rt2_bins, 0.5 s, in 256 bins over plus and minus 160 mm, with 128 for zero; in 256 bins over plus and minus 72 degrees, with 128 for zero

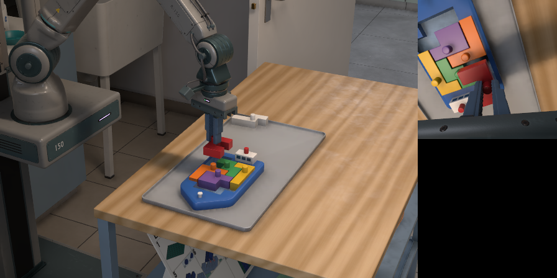R 569 50 95, 0 0 -100, -97 25 0, 12. Base. Camera 1289 -1291 885, -43 78 -46, 88 48 0

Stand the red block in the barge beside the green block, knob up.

0 128 128 106 128 128 128 254 128 128 128
